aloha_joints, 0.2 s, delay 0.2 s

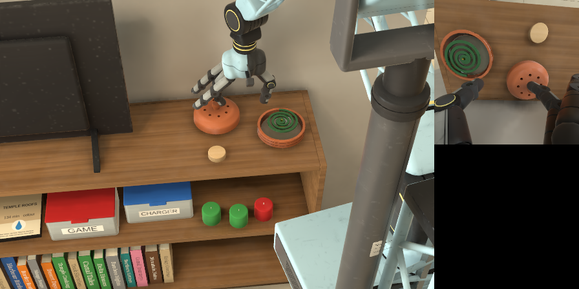R joints 3 53 14 95 -17 34 -59, 765 92 100, 0 3 -100, 21 98 3, 91, tips 0 -60 176, 30 125 157, 0 54 178, -30 125 157. Torso joints 465. Base. Camera -493 527 1358, 65 -19 -73, -30 -95 -2
[0.053, 0.923, 0.241, 1.653, -0.288, 0.593, -1.021, 0.60, 0.000, -0.060, 0.176, 0.030, 0.125, 0.157, 0.000, 0.054, 0.178, -0.030, 0.125, 0.157, 0.465, 0.000, 0.000, 0.000]

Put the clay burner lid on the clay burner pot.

[-0.014, 0.981, 0.253, 1.517, -0.273, 0.657, -0.983, 0.42, 0.000, -0.049, 0.176, 0.030, 0.125, 0.157, 0.000, 0.035, 0.178, -0.030, 0.124, 0.157, 0.465, 0.000, 0.000, 0.000]
